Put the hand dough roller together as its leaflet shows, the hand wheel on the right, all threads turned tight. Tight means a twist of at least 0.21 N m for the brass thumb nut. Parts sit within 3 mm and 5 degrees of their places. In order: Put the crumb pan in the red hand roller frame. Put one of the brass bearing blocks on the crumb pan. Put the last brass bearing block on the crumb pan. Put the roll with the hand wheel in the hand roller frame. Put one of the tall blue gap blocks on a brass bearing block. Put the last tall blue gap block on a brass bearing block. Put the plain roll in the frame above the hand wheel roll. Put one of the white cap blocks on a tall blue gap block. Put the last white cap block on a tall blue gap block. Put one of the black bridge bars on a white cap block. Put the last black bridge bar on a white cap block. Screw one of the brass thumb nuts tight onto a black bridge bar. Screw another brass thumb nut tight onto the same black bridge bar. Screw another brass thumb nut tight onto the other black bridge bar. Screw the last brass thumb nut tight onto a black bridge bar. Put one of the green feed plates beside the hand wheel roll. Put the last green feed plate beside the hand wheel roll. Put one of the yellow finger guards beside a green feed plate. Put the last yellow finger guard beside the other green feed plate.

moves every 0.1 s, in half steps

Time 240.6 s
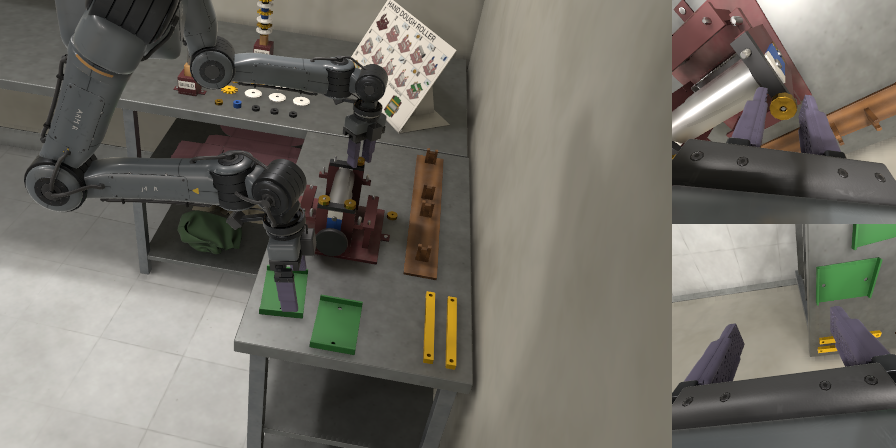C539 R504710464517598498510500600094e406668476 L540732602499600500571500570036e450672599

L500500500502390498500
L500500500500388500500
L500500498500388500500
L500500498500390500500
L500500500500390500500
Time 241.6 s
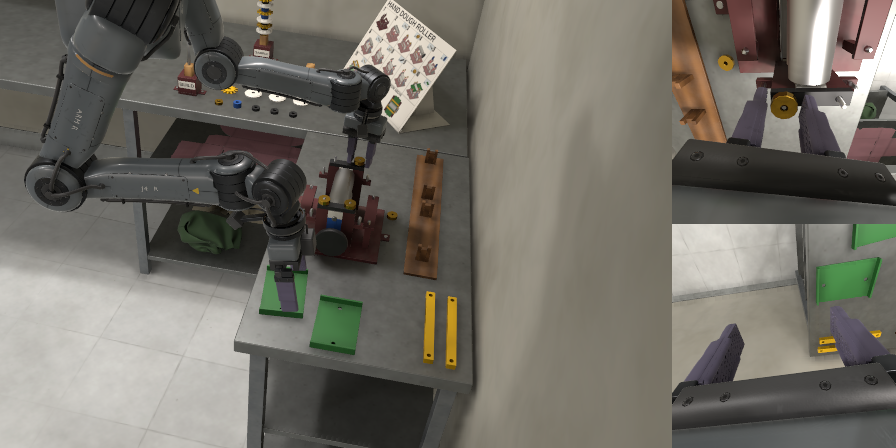C539 R504710464517598498510500600094e406668476 L540732602500600500406500534036e455671597

L502498498502390500500
L502498500502396500484
L500500500500436500500
hold
hold
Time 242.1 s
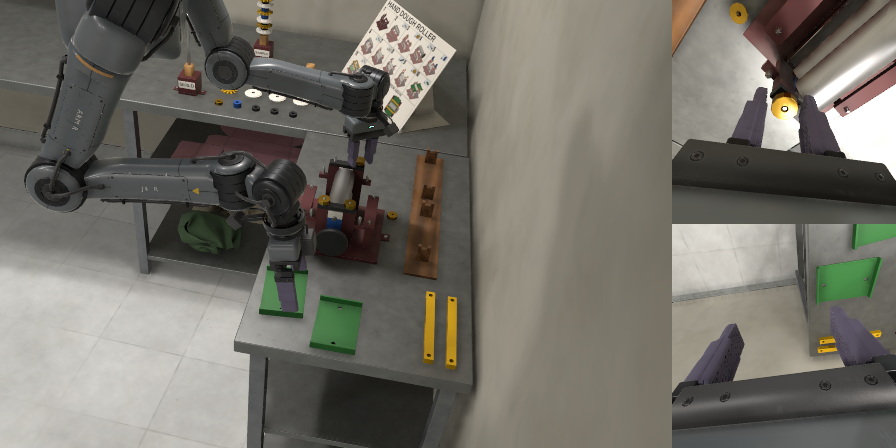C539 R504710464517598498510500600094e406668476 L540732602500600500411500454036e460669593

hold
L500500500500500500500
hold
hold
L500500500500548500500
L500500500500594500500
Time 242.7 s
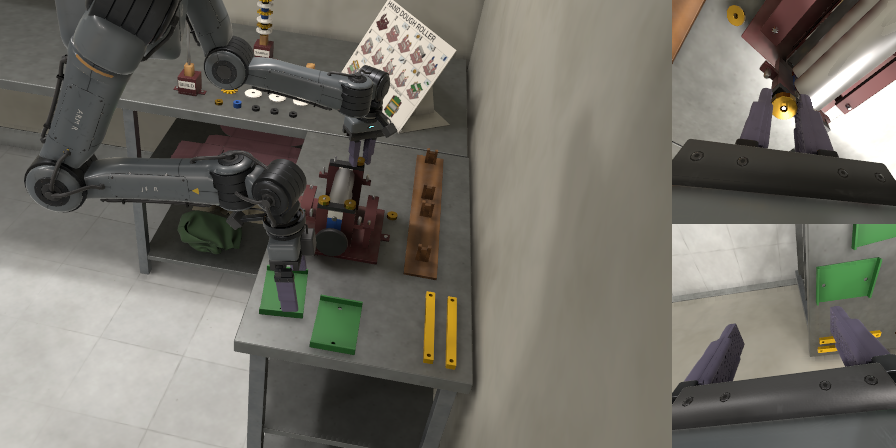C539 R504710464517598498510500600094e406668476 L540732602500600500409500459027e459669594

L500500502500610500500
L500500502500612500500
L500500502500614500500
L500500502500614500500
L500500502500612500500
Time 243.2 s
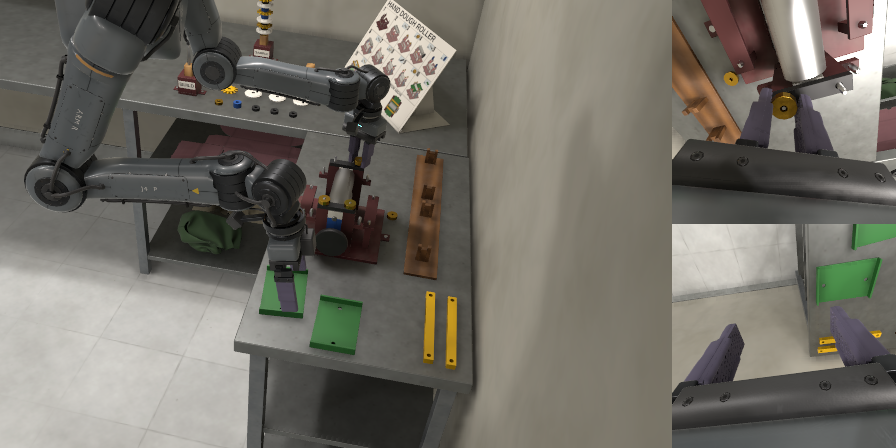C539 R504710464517598498510500600094e406668476 L540732602500600500425500566027e452672598

L500500502500612500500
L500500502500612500500
L502500502500612500500
L502500502500612500500
L502500502500612500500
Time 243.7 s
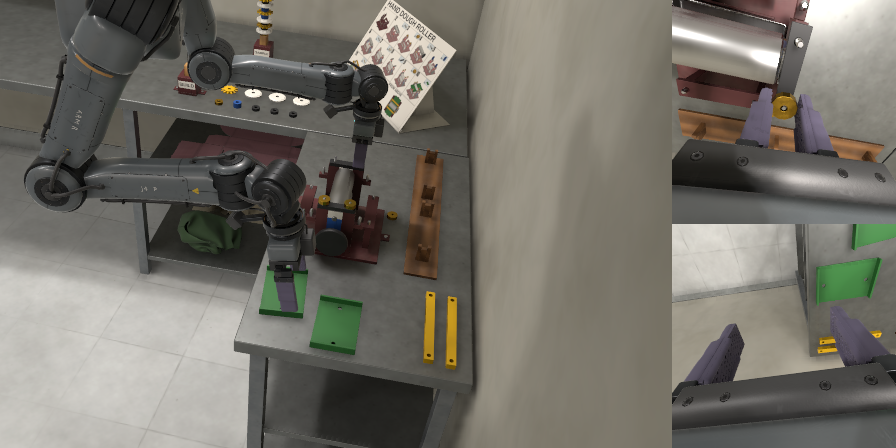C539 R504710464517598498510500600094e406668476 L540732602500600500522500598027e449673599

L502500502500612500500
L502500502500612500500
L502500502500612500500
L502500502500612502500
L502500500500612502500
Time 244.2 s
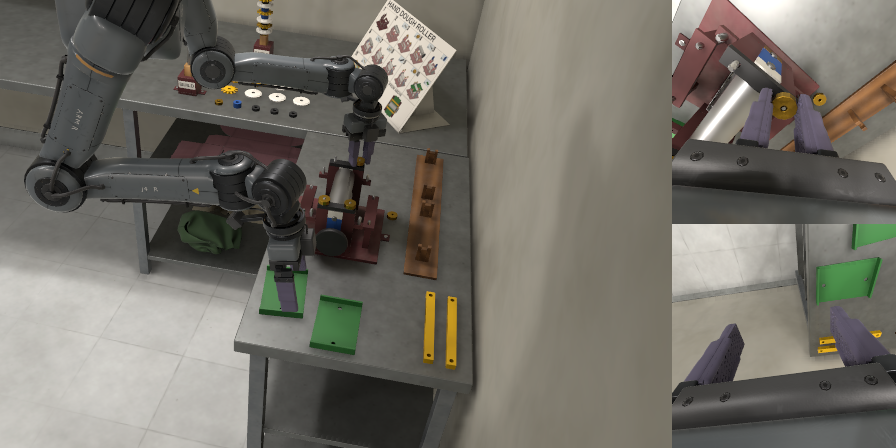C539 R504710464517598498510500600094e406668476 L540732602500600500596500529027e451672600

L502500500500612500500
L502500500500612500500
L502500500500612500500
L502500500500612500500
L502500500500612500500
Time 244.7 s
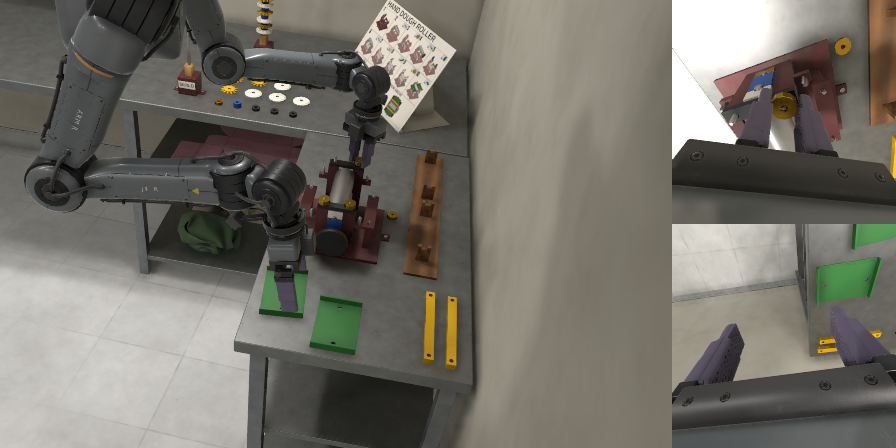C539 R504710464517598498510500600094e406668476 L540732602500600500571500430027e456670602

L502500500500612500500
L502500500500604500510e525488519
L502500500500566500509
hold
hold
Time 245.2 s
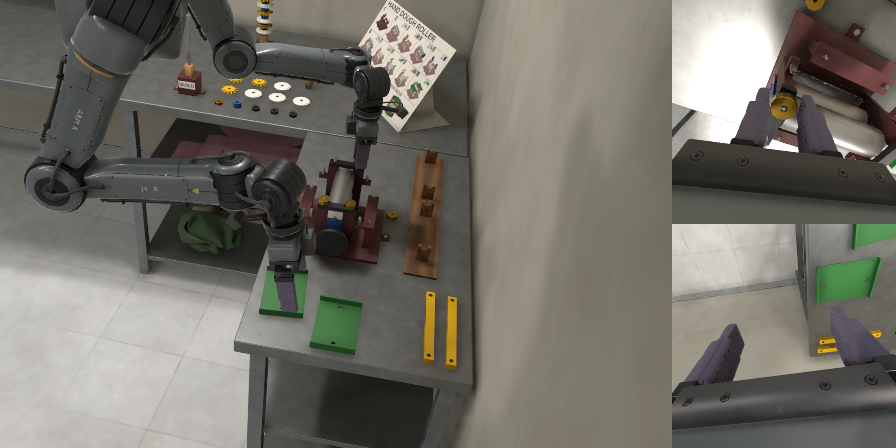C539 R504710464517598498510500600094e406668476 L540732602500600500508500400032e461668606

L500500500500492500500
L500500500500454500500
L500500500500412500500
L498500500500392500500
L498500500500388500500
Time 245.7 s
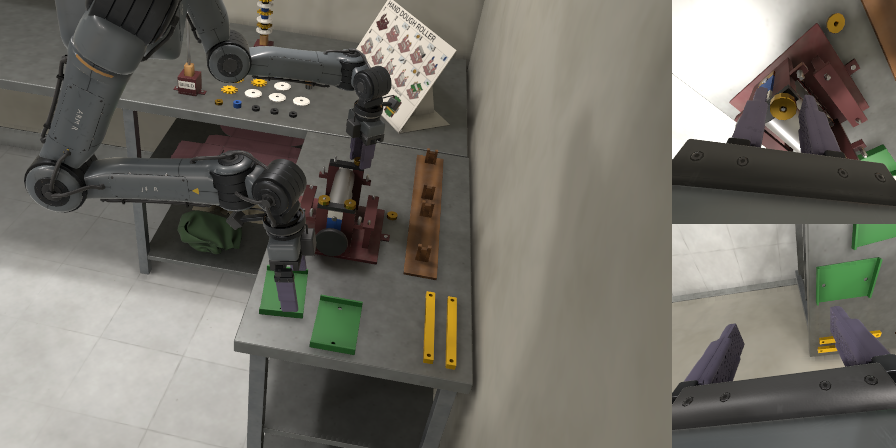C539 R504710464517598498510500600094e406668476 L540732602500600500551500414036e457670603

L500500502502388500500
L500500500502390500500
L500500500502390498500
L498500500502390498500
L500500502500390500500
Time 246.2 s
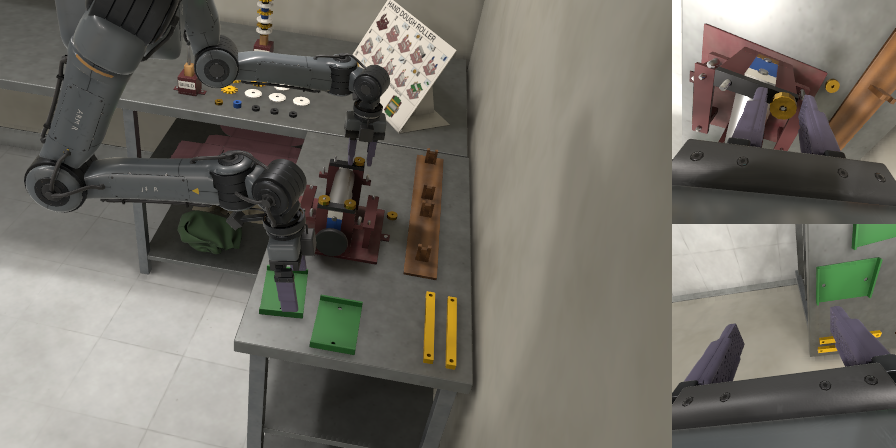C539 R504710464517598498510500600094e406668476 L540732602500600500599500514036e451672600

L500500500500390500500
L500500500502390498500
L498500500502390498500
L498500500500390500500
L500500500500390500500
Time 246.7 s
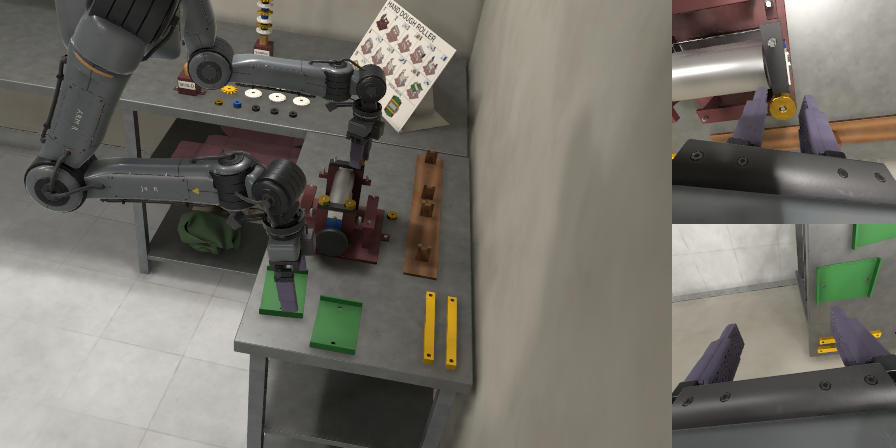C539 R504710464517598498510500600094e406668476 L540732602500600500546500589036e449673599

L500500498500390500500
L500502500500388500500
L500502500500388500500
L500500498502390500500
L502498498502390500500
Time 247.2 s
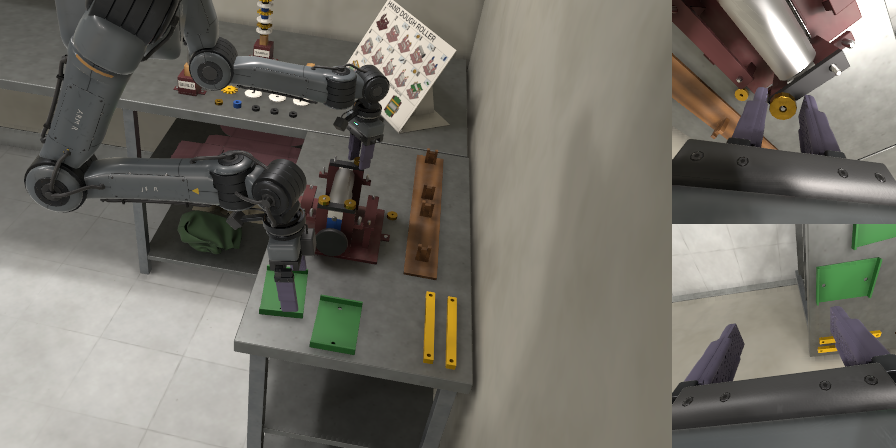C539 R504710464517598498510500600094e406668476 L539732602500600500436500577036e451672598

L502498500500390500500
L500500500500390500500
L500500500500390500500e529490486
L502500498502390500500
L502500498502398500484
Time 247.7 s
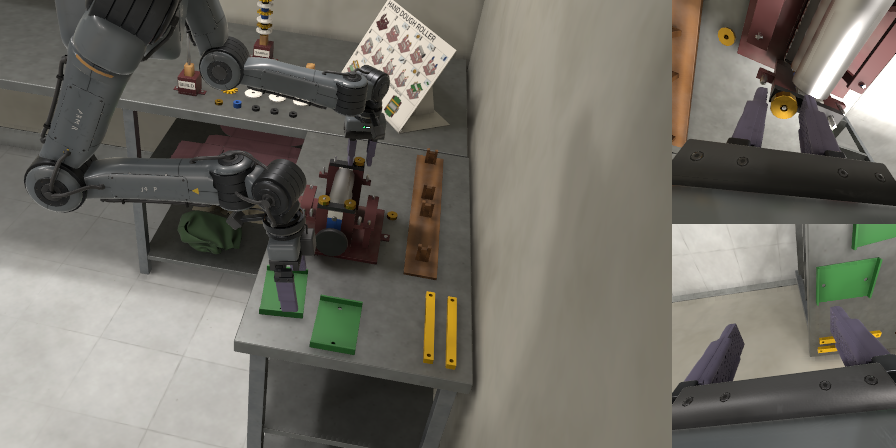C539 R504710464517598498510500600094e406668476 L540732602500600500402500481036e458670595

L500500500500438500500
L498500500500480500500
hold
hold
hold
hold
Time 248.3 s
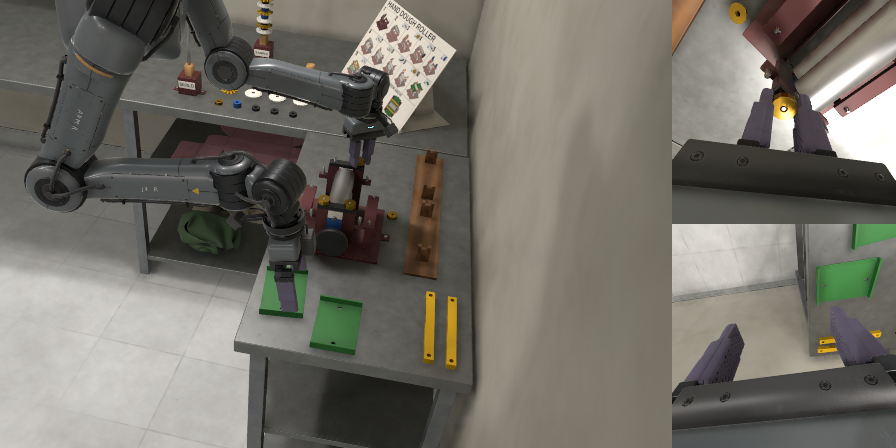C539 R504710464517598498510500600094e406668476 L540732602500600500411500455025e460669593

hold
L500500502500546500500
L500500502500594500500
L500500502500610500500
L500500502500612500500
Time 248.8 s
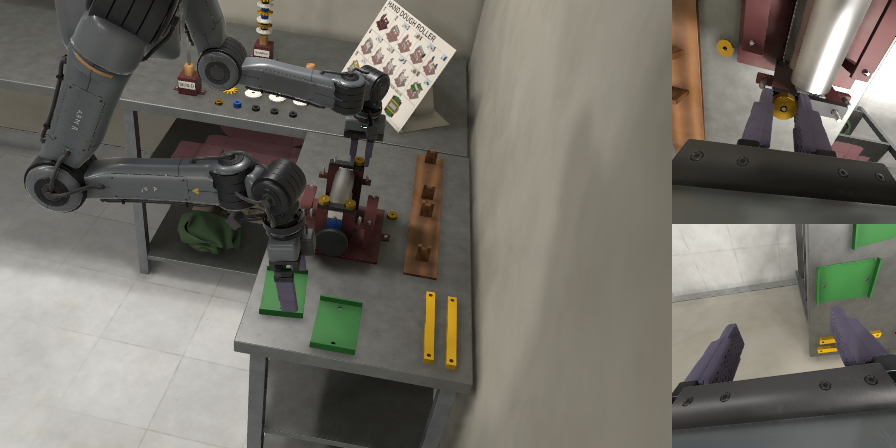C539 R504710464517598498510500600094e406668476 L540732602500600500400500508025e456670596

L500500502500612500500
L500500502500614500500
L500500502500614500500
L502500502500612500500
L502500502500612500500
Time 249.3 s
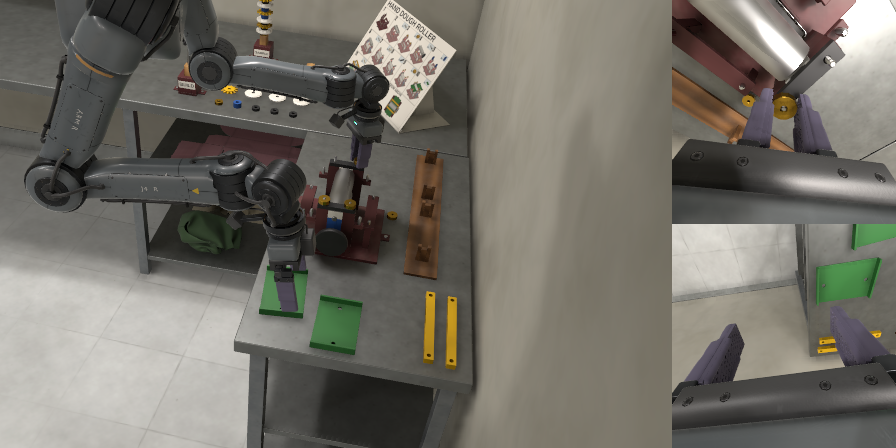C539 R504710464517598498510500600094e406668476 L539732602500600500469500595025e450672598

L502500502500612500500
L502500502500612500500
L502500502500612500500
L502500502500612500500
L502500502500612500500
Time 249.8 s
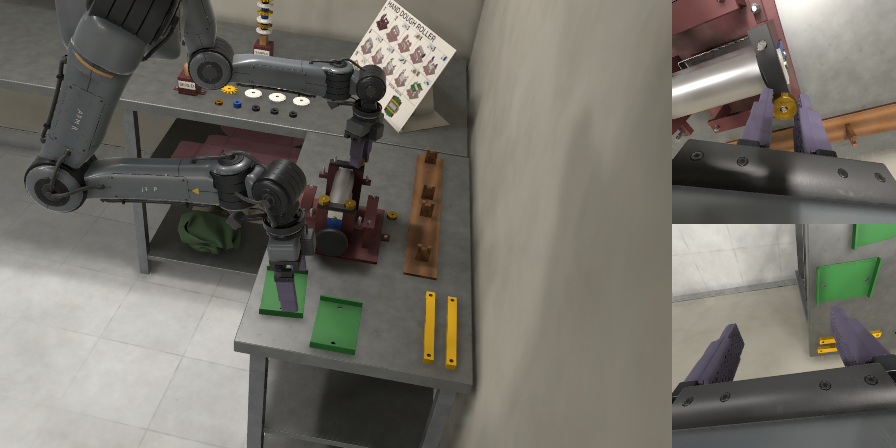C539 R504710464517598498510500600094e406668476 L540732602500600500568500573025e449673599

L502500500500614500500
L502500500500612500500
L502500500500612500500
L502500500500612500500
L502500500500610500500
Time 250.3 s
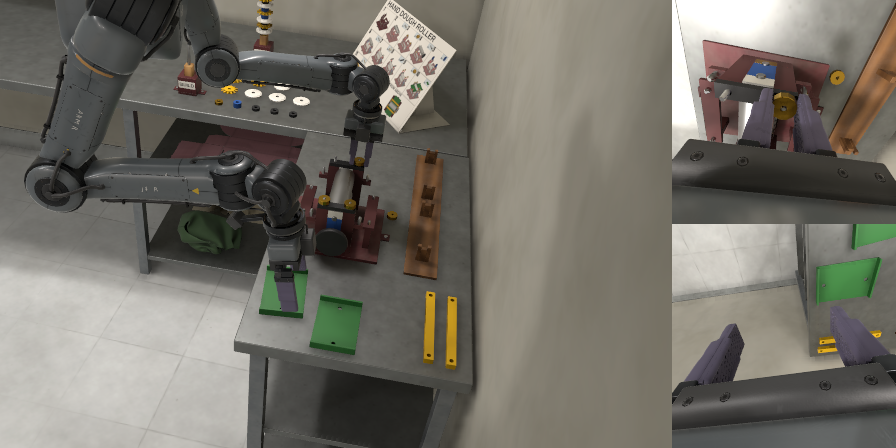C539 R504710464517598498510500600094e406668476 L540732602500600500597500475025e452672601

L502500500500610502500
L502500500500612502500
L502500500500612500500
L502500500500610500500
L500500500500602500511e524488521
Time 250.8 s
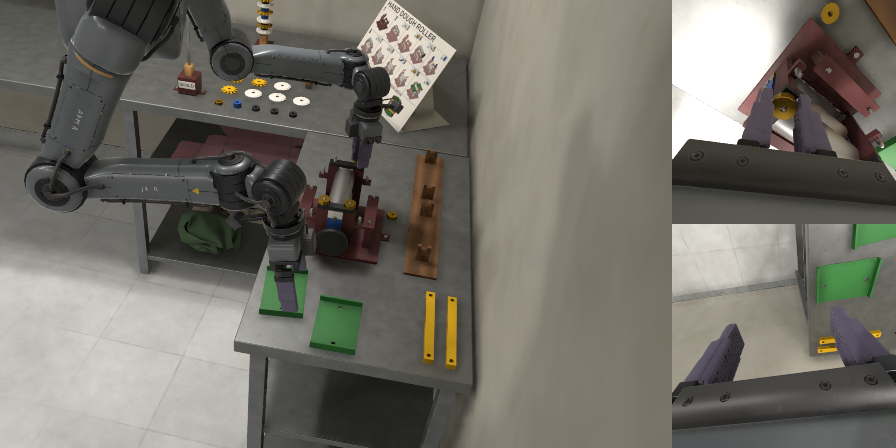C539 R504710464517598498510500600094e406668476 L540732602500600500536500407025e459669605

L500500500500564500500
L500500500500522500500
hold
L500500500500492500500
L502500500500452500500
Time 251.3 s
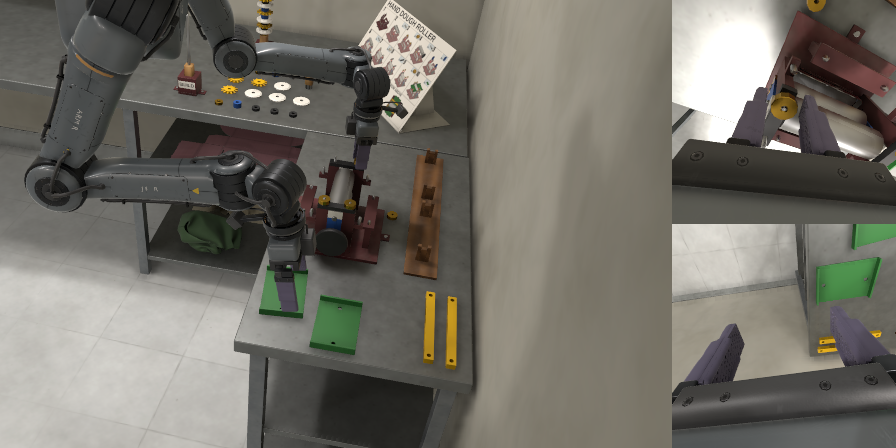C539 R504710464517598498510500600094e406668476 L540732602500600500515500401036e461668607

L500500500500410500500
L498500500500392500500
L500500500500390500500
L500500502502390500500
L500500500502390500500
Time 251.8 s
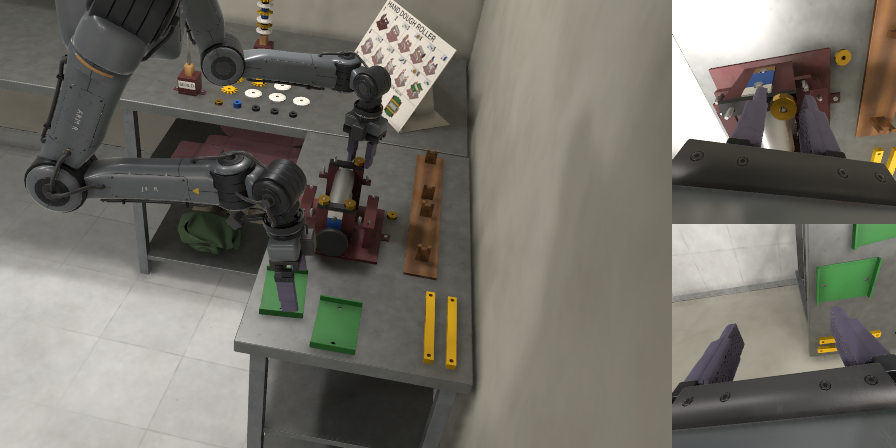C539 R504710464517598498510500600094e406668476 L540732602499600500592501462036e455671602

L500500500500392498500
L498500500500392498500
L498500502502390500500
L500500500502390500500
L500500500500390500500
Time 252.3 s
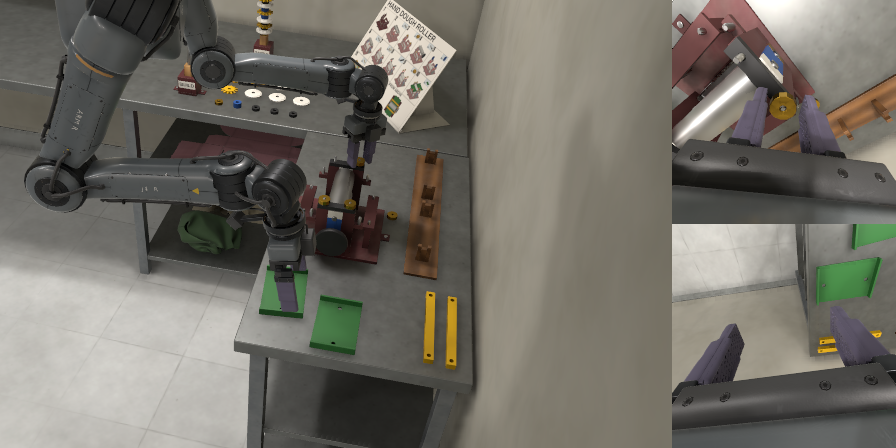C539 R504710464517598498510500600094e406668476 L540732602500600500579500562036e450672600

L500500500500390500500
L500500500502392500500
L500500500502392500500
L498500500500390500500
L498500498500390500500
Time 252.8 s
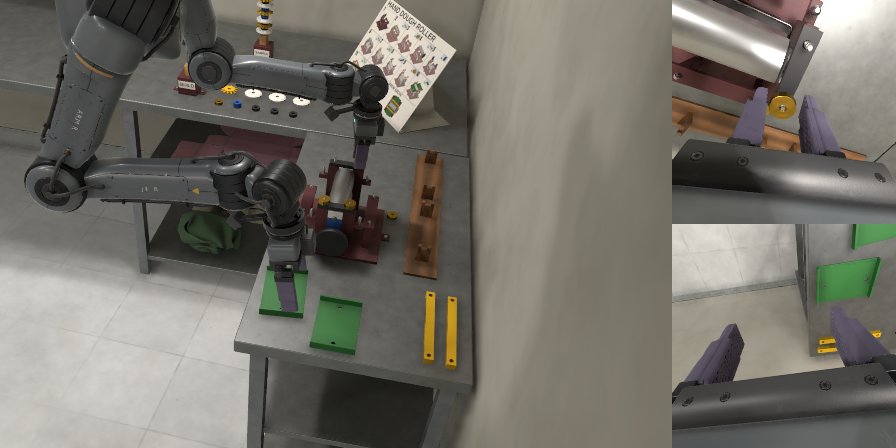C539 R504710464517598498510500600094e406668476 L539732602500600500485500599036e450672599

L500500498502390500500
L502500500502390500500
L502500500500390498500
L500500498500390498500
L500500498500390500500e529490490
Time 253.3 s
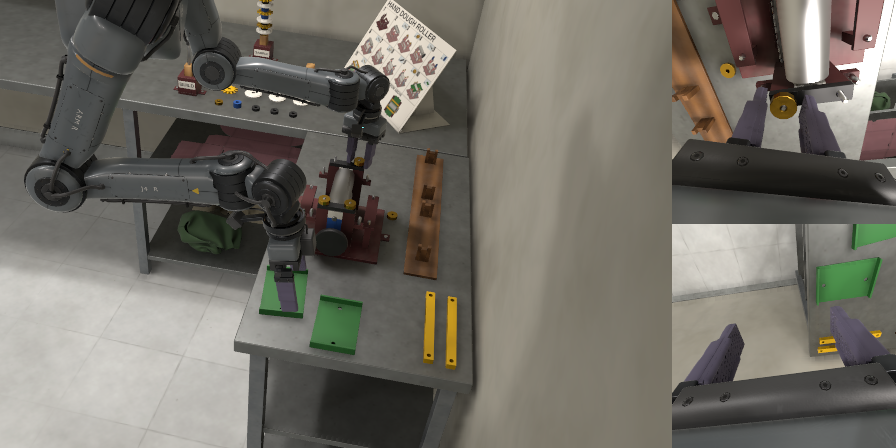C539 R504710464517598498510500600094e406668476 L540733602500600500407500535036e452672597

L502500500500392500500
L502500500502392500500
L500500500502390502500
L502500500500390500500e526488485
L502500500500398500484e512494490
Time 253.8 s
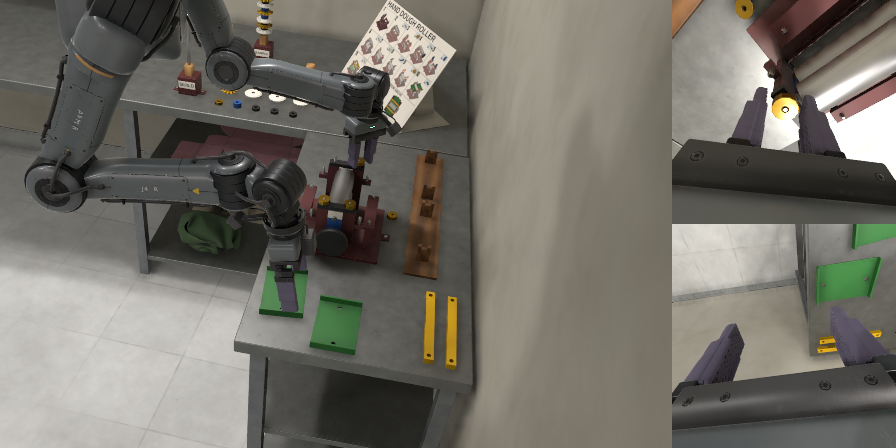C539 R504710464517598498510500600094e406668476 L540732602500600500422500437036e461669593

L498500500500438500500
L500500500500478500500
hold
hold
hold
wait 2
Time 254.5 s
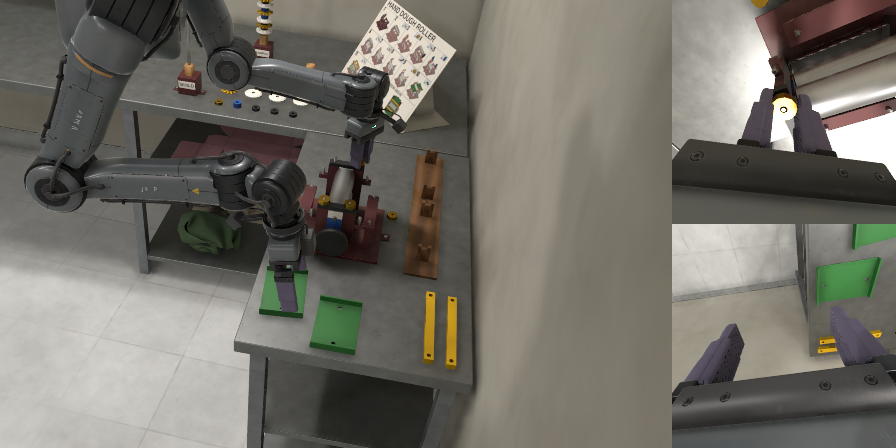C539 R504710464517598498510500600094e406668476 L540733602500600500435500424025e461668592

L500498502500548500500
L500498502500594500500
L500498502500610500500
L500498502500612500500
L500498502500612500500
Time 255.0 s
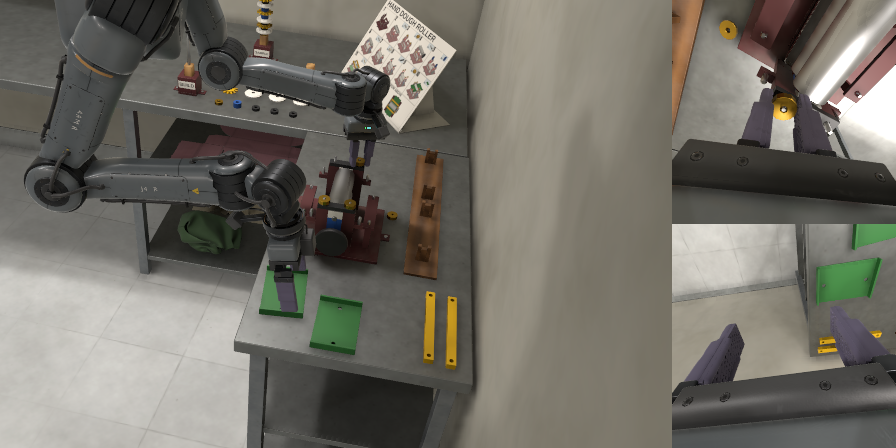C539 R504710464517598498510500600094e406668476 L540733602500600500400500490025e456671596

L500498502500612500500
L500498502500612500500
L500498502500612500500
L502498502500612500500
L502498502500612500500
